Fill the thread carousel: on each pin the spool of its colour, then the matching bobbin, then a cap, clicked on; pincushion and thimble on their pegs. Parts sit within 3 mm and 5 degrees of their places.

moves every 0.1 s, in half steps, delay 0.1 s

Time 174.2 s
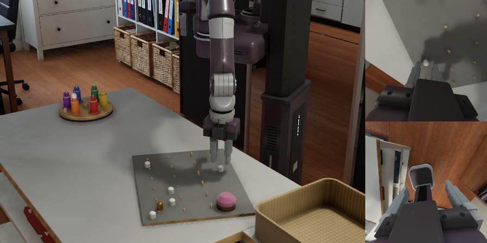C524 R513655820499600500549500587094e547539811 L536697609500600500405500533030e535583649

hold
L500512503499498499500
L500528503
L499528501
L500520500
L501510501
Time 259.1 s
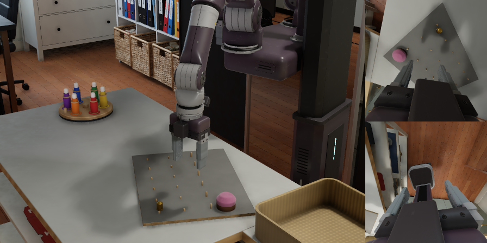C524 R549655784499600500561500579094e582539770 L519678568499600500419499559065e536574616

L589506458499482499500
L571522468499486499500
L540548480
L514560494499498499500
L501552501
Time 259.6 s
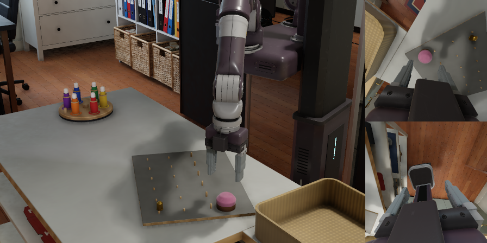C524 R550655784499600500561500579094e582539770 L537685559499600500412499548065e544583610

L500532503
L500512503
hold
hold
hold
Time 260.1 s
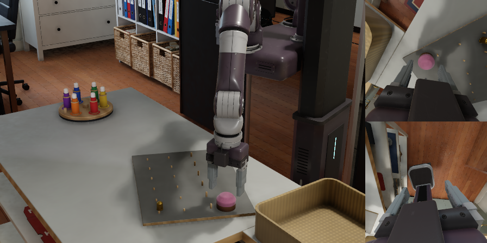C524 R549655784499600500561500579094e582539770 L537692559500600499412500548065e544586609

hold
hold
L496498504
hold
hold
L500498503
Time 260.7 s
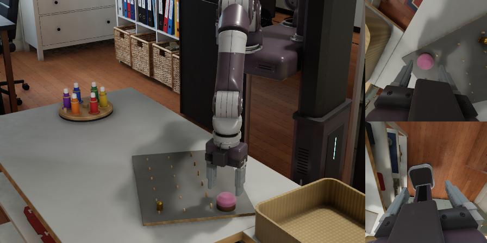C524 R549655784499600500561500579094e582539770 L536692560500600499412500548065e544586609

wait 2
L501508501
L503522503
L504534504
L503538503500500500500
L500534503
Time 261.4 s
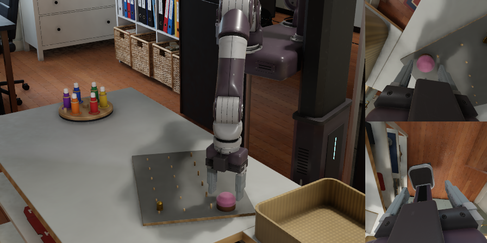C524 R549655784499600500561500579094e582539770 L537699560500600500412500548065e544592608

L499522501
L500510503
hold
hold
L501498501500500500480
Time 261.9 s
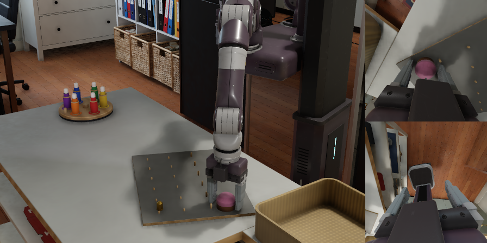C524 R549655784499600500561500579094e582539770 L537702560500600499412500548065e544595607

hold
hold
hold
L499498501500500500494
hold
hold
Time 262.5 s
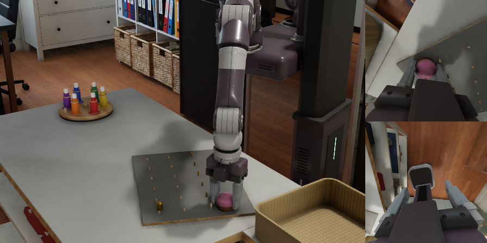C524 R549655784499600500561500579094e582539770 L537702560500600500412500548050e544595607

L500484503
L500466503
L501446501
L501430501
L500420503
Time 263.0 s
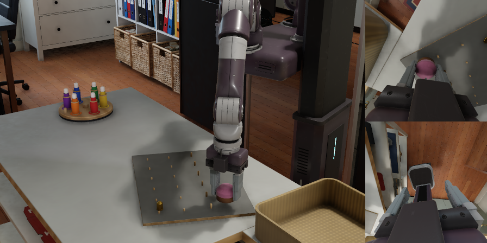C524 R549655784499600500561500579094e582539770 L537692560500600499412500548050e544586609

L500420503
L499436501
L500456500
L501478501
hold
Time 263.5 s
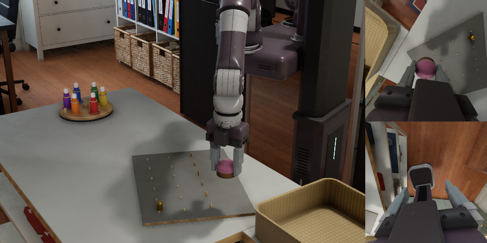C524 R549655784499600500561500579094e582539770 L537677560500600500412500548050e544576612

hold
B501500499
B504500489
B511501472
B516501459
B518501456
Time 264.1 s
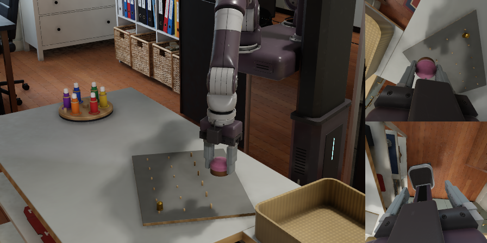C524 R552655788499600501566500575094e583539774 L526678565499600500415499553050e534576619

B514501464
B508501481
B508501495
B515502501
B521504501
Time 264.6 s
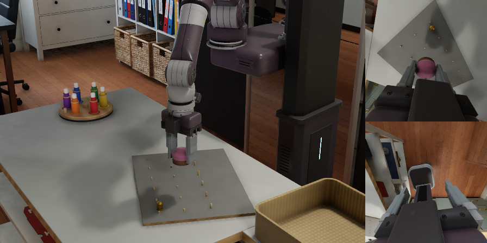C524 R553655795499600500572500569094e582539778 L508677575500600500420500560050e522576627

B518503500
L492496509
hold
hold
hold
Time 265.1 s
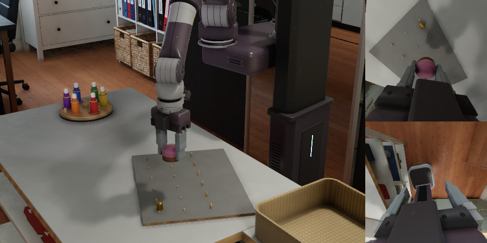C524 R547655800500600500572500570094e578539781 L503677580500600499420500560050e518576630

hold
hold
hold
hold
hold
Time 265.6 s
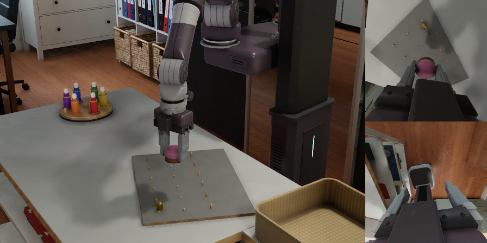C524 R547655799499600500572500570094e578539781 L503677579500600500420500560050e518576630

L493492516500502500500
L480488536500506500500
L465490563500510500500
L452494586500512500500
L448496596500514500500
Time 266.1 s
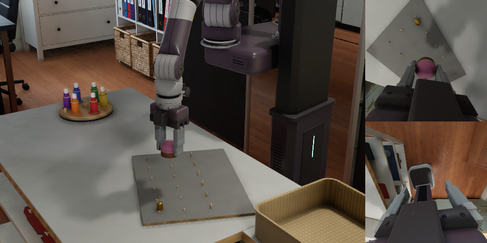C524 R548655799499600500572500570094e578539781 L497676589500600499423500564050e514569637

L446496598501514501500
L445496597501514501500
L446498598503516500500
L445498599503516500500
L445498599501514501500
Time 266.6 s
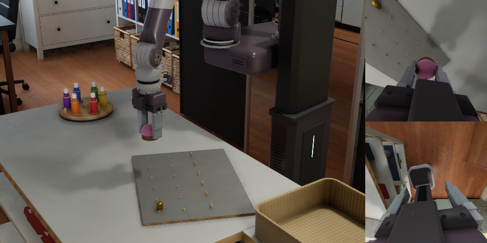C524 R548655799499600500572500570094e578539781 L482676616500600499433501575050e504562650

L445496597501514501500
L446498595501516501500
L446498595501516501500
L445498597501514501500
L445498597501514501500
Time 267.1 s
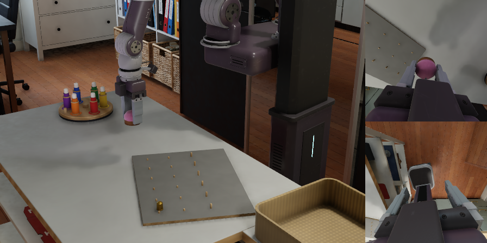C524 R548655799499600500572500570094e578539781 L467676642500600499444501583050e494559666

L445498599501516501500
L444498598501516501500
L445498597501514501500
L445498597503514500500
L445496597503516500500
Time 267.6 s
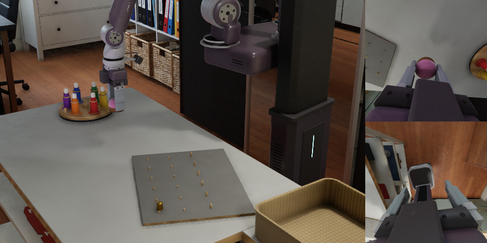C524 R547655799499600500572500570094e578539781 L452676668500600499456501590050e485559682

L445498597503516503500
L445498597503514503500
L445498597501514501500
L445496597501514501500
L445498597501516501500
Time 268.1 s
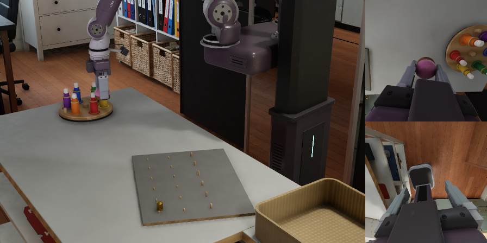C524 R547655799499600500572500570094e578539781 L436676695500600499470501595050e478564698

L445498597501516501500
L445498597501514501500
L446500595501514501500
L453518585501514501500
L461538571501512501500
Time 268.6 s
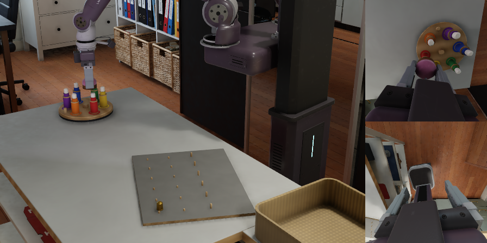C524 R547655800499600500572500570094e578539781 L421676721500600499483501599050e471574712

L476564543
L489580517501504501500
L497568503
L500544500
L503520500
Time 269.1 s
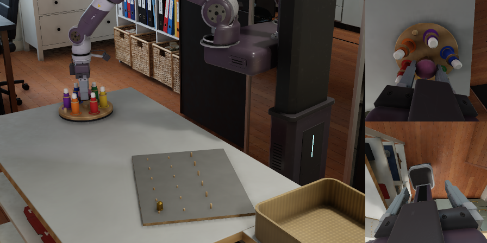C524 R547655799499600500572500570094e578539781 L416694729500600500488500599050e466590716

hold
hold
hold
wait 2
L504496498
hold
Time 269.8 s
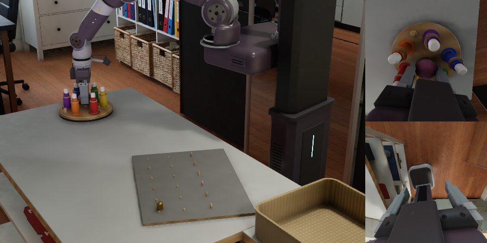C524 R547655799499600500572500570094e578539781 L416695729499600500488500599050e466591716

L504498498
hold
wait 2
L501500501
L501504501499498501500
L500506500
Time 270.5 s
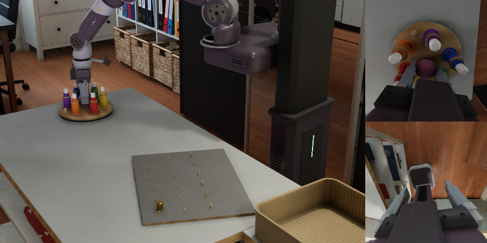C524 R547655799499600500572500570094e578539781 L416696729500600500488500599050e466591717

L500506500
L503504500
L503504500
hold
L503500500
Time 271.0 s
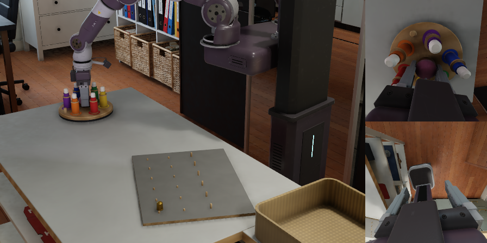C524 R547655799499600500572500570094e578539781 L416698729499600499487501599050e465593717

hold
hold
L503500500
L503502500
L503502500
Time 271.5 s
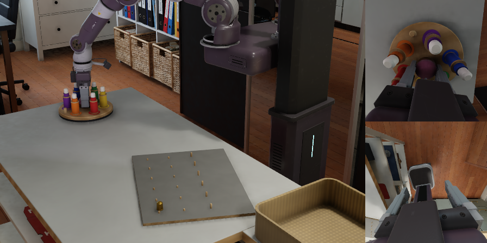C524 R547655799499600500572500570094e578539781 L416699729499600499487501599050e465594717

L503502500500500500510
hold
hold
hold
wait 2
L503478500
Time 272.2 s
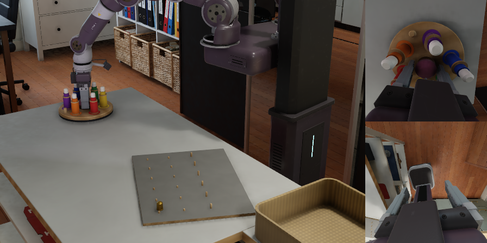C524 R547655799499600500572500570094e578539781 L416699729499600499487501599060e465594717

L503456500
L503430500
L503414500
L503422500
L503442500
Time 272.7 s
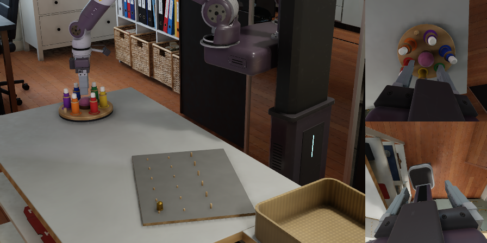C524 R548655799499600500572500570094e578539781 L416682729499600499487500599060e469580716

L503468500
hold
hold
hold
B499500500
B491496500
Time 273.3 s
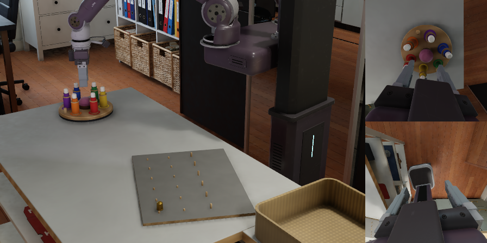C524 R547655799499600500572500570094e578539781 L416678729499600499487501599060e470578716

B477490500
B466485501
B463484501
L508492497501500501500 B468486500
B482492500
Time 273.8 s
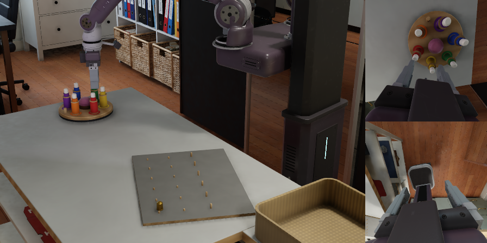C524 R564655793499600500572501570094e595539774 L433677722498600500487500599060e486577709

B491502500
B488514500
B479523501
B474527501
B475525500
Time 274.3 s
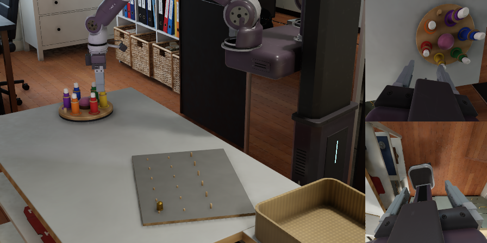C524 R563656784500600499572500570094e596539762 L433679713500600499487501599060e487578696

B484515500
hold
hold
hold
hold
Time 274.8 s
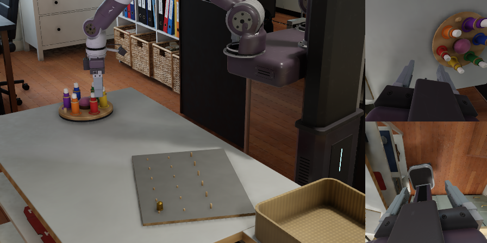C524 R565656776499600500572501570094e595539757 L434678705499600499487500599060e487578691

hold
L504496490
hold
hold
hold
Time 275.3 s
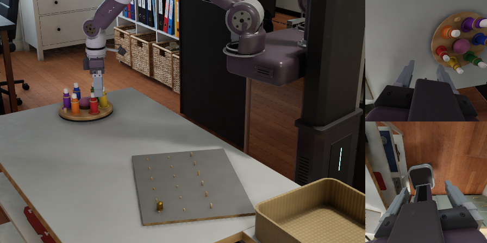C524 R564655775499600500572500570094e595539756 L434678704499600500487500599060e487578691

hold
L511496480500496500500
L520494458500490500500
L529496431500484500500
L538502412500478500470
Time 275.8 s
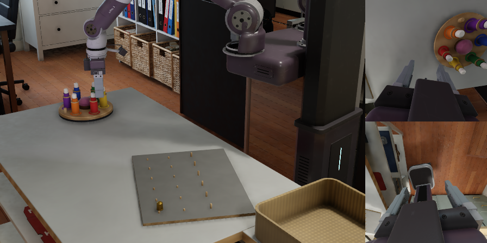C524 R564655775499600500572500570094e595539756 L436678698499600500482500598060e488574686

L542504402500476500500
L544504401500476500500
L544504401500476500500
L545504400499474499500
L545504400499476499500
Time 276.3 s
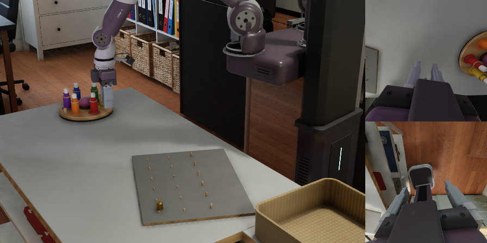C524 R564655775499600500572500570094e595539757 L447680671499600500460499592030e492568670

L544504401499476499500
L543504398497476500500
L545504400497476500500
L543504398500474500500
L543504398500474500500
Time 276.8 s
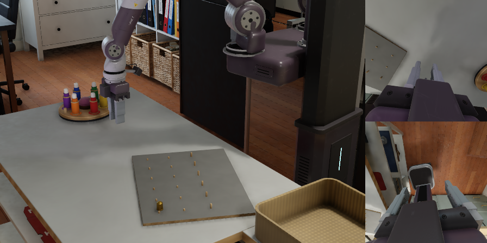C524 R564655775499600500572500570094e595539757 L459682643499600500440499580030e497567653

L542506400499476499500
L542506400499476499500
L542504400497476500500
L543504398497476500500
L543504398499476499500
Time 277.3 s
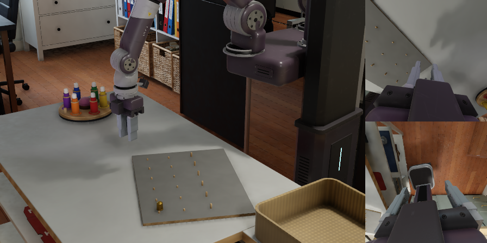C524 R564655775499600500572500570094e595539757 L470683616499600500423499564030e504569636

L543506398499474499500
L542506400499476499500
L542506400499476499500
L542506400497476500500
L543506398497476500500
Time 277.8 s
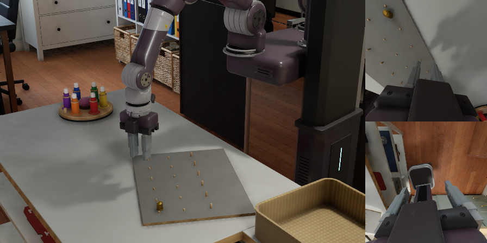C524 R565655775499600500572500570094e595539757 L481685588500600500410500544030e512576620

L542508397497474500500
L539514400499476499500
L535524410500478500500
L532532423499480501500
L521534451497488500500
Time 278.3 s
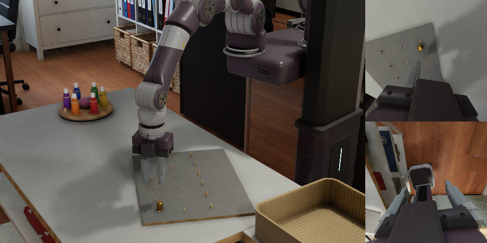C524 R565655775499600500572500570094e595539757 L492690562500600501403500523030e519591607

L509530478
L503516494
hold
hold
hold
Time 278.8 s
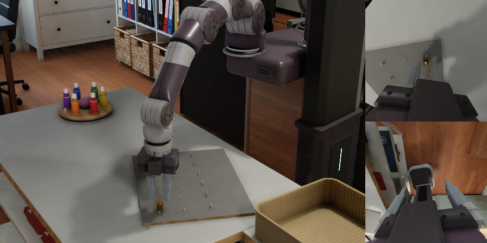C524 R565655775499600500572500570094e595539757 L494696557500600500402500520030e520596605

hold
hold
hold
L500498503
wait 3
L501516501
L501532501500498500500
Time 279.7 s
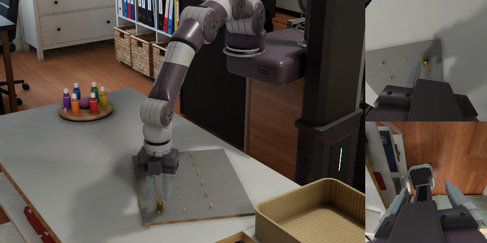C524 R565655775499600500572500570094e595539757 L494697557500600500402500520030e520597605

L500534503
L500524500
L501510501
hold
hold
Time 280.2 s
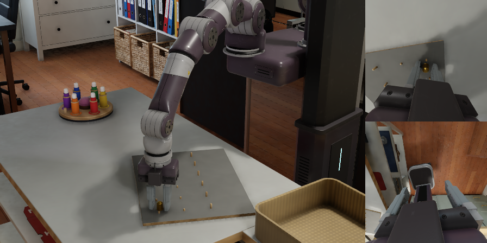C524 R565655775499600500572500570094e595539757 L494703557500600500402500519030e519602605

L501498501500500500470
hold
hold
hold
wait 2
L499484501
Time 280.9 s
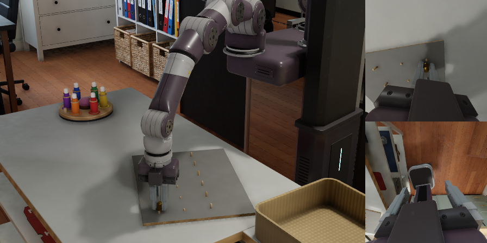C524 R565655775499600500572500570094e595539757 L494703557500600500402500519015e519602605

L499466501
L501446501
L503430503
L503420503
L500420503
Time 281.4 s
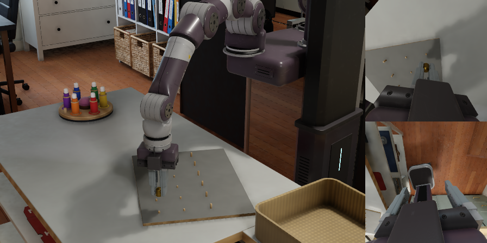C524 R565655775499600500572500570094e595539757 L494688557500600499402500519015e520589606

L500436503
L501456501
L501478501
hold
hold
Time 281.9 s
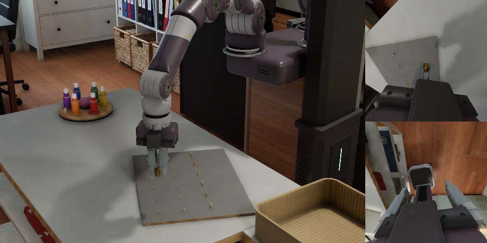C524 R565655775499600500572500570094e595539757 L494678557500600500402500519015e521582608

B501500499
B510501489
B525501473
B538501458
L491496513 B545501451
B544501453
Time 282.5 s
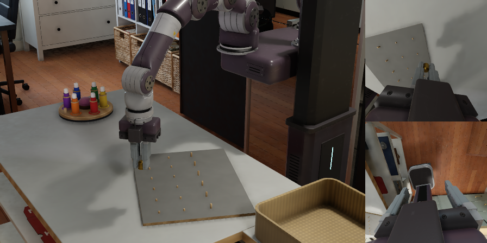C524 R564655786499600501578500563094e591539768 L473678576500600500404500528015e501582628

B533501465
B516501482
B510501496
B519503501
B534505501
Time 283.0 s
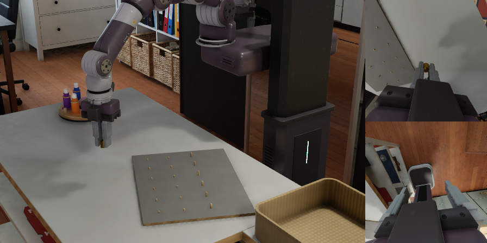C524 R563655798499600501583500556094e588539776 L454678596500600500407500536015e488583643

B543507500
B543507500
B534505500
B517502500
hold
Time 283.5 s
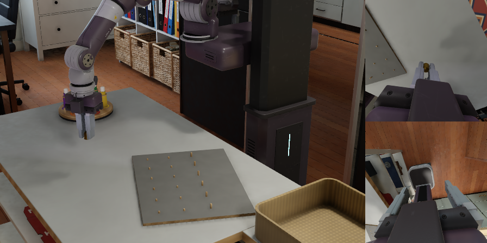C524 R546656816500600500583500556094e575539791 L438678614501600499407501536015e475582658

hold
hold
hold
hold
hold
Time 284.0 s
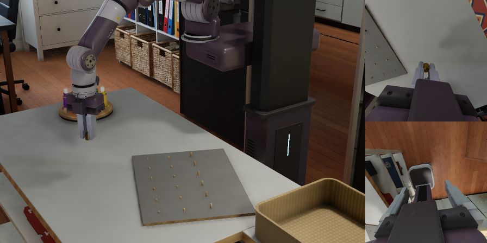C524 R548655813499600500583500556094e575539790 L440678612500600500407500536015e475583657

hold
hold
L502476504500502500500
L496456513500506500500
L487456534500518500500
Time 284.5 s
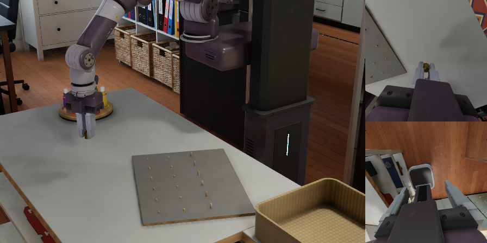C524 R548655813499600501583500556094e575539790 L439675613500600500407500537015e476579659

L482466554500530500500
L479478563500536500500
L478490564501538499500
L478496564500538500500
L478498564501538501500
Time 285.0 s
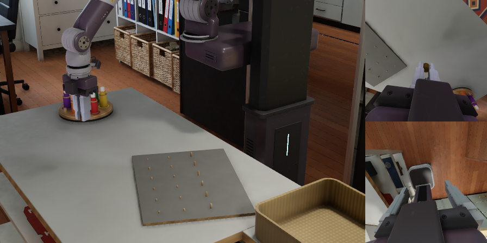C524 R548655814499600500583500556094e575539790 L434669628500600499422501563015e473570668

L477498563501536501500
L479498563500536500500
L479498563500538500500
L478498564501538499500
L478498564500536500500
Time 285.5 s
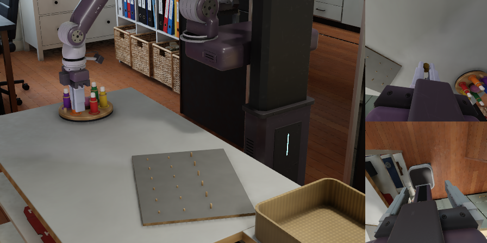C524 R548655814499600500583500556094e575539790 L427669645500600499450501587015e469566677

L479498563501536501500
L478496562501536501500
L479498563500536500500
L479498563500536500500
L479498563503538500500
